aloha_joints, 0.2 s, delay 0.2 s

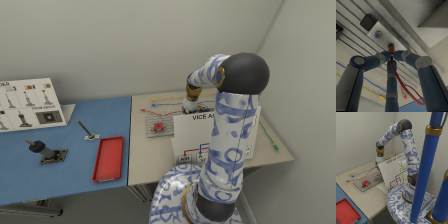R joints 15 24 11 111 -6 46 -105, 482 -47 117, 0 0 -100, -25 97 0, 7, tips 0 -12 147, 11 6 147, -10 5 147. Torso joints 574. Base. Head -8 50. Camera 16 140 734, 64 -9 -77, -14 -99 0
[0.268, 0.416, 0.191, 1.936, -0.109, 0.798, -1.837, 0.05, 0.000, -0.012, 0.147, 0.011, 0.006, 0.147, -0.010, 0.005, 0.147, 0.574, 0.000, 0.000, 0.000, -0.140, 0.871]

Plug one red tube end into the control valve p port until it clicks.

[0.267, 0.432, 0.189, 1.939, -0.113, 0.779, -1.834, 0.00, 0.000, -0.005, 0.145, 0.003, 0.001, 0.144, -0.002, 0.001, 0.144, 0.574, 0.000, 0.000, 0.000, -0.140, 0.870]
